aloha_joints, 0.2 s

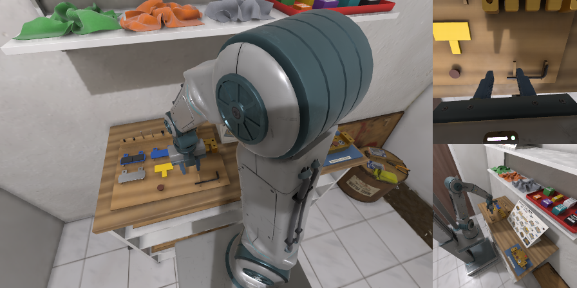R joints -51 5 -30 133 3 43 16, 368 123 73, 0 -1 -100, 4 -100 1, 40. Torso joints 462. Base. Head -15 49. Camera -1 129 611, 64 -17 -75, -26 -96 0
[-0.893, 0.089, -0.528, 2.320, 0.057, 0.749, 0.284, 0.37, 0.462, 0.000, 0.000, 0.000, -0.266, 0.848]

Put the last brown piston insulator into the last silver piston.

[-1.035, 0.152, -0.540, 2.273, 0.117, 0.738, 0.227, 0.37, 0.462, 0.000, 0.000, 0.000, -0.263, 0.848]
